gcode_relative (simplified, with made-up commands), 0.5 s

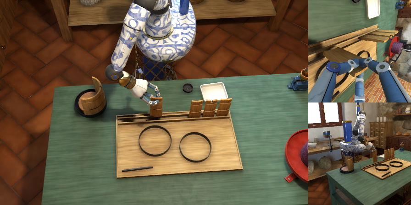R 480 -41 185, 11 71 -70, 58 52 62, 3, tips 0 -8 145, 6 2 145, -12 7 146. Base. Camera 1311 -118 1442, -54 4 -84, 8 100 0

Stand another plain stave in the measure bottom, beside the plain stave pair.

G91 G1 X4.8 Y-134.6 Z3.6 A0.1 B0.1 C-10.7 S5.5
